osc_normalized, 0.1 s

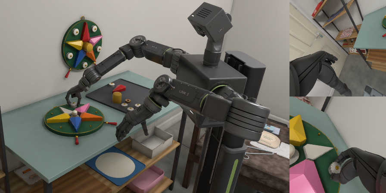R 539 -478 35, 0 0 -100, 90 -44 0, 30, tips 11 18 104, 19 60 105, 6 61 105, -8 36 47, -18 35 42. L 408 178 258, 0 0 -100, -100 0 0, 81, tips 13 10 103, 18 -89 104, 3 -90 105, -11 -90 102, -24 -88 86. Base. Camera 684 1003 831, -31 -84 -44, -95 30 10

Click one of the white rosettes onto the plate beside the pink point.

[0.000, 0.000, 0.000, 0.000, 0.000, 0.000, 0.59, -0.027, -0.159, 0.053, 0.010, 0.084, 0.024, 0.001, 0.068, 0.023, 0.000, 0.000, 0.000, 0.000, 0.000, 0.000, -0.002, -0.001, 0.001, 0.000, 0.000, 0.000, -1.00, 0.000, 0.000, 0.000, 0.000, 0.000, 0.000, 0.000, 0.000, 0.000, 0.000, 0.000, 0.000, 0.000, 0.000, 0.000, 0.000, 0.000, 0.000]
